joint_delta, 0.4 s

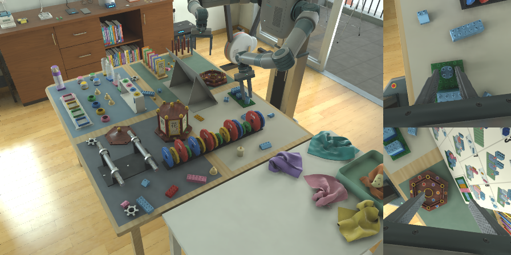R joints 78 37 -77 108 -97 98 16, 579 -170 1017, 0 0 -100, 80 -60 0, 112. L joints 76 29 -111 116 64 -93 -1, 466 202 831, 3 38 -93, 100 -8 0, 40. Torso joints 786. Base. Camera 1712 1479 2024, -41 -65 -64, -84 54 0

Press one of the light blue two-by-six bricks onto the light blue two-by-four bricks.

R500500500500500500501500 L536553532530539510469500 B500500500
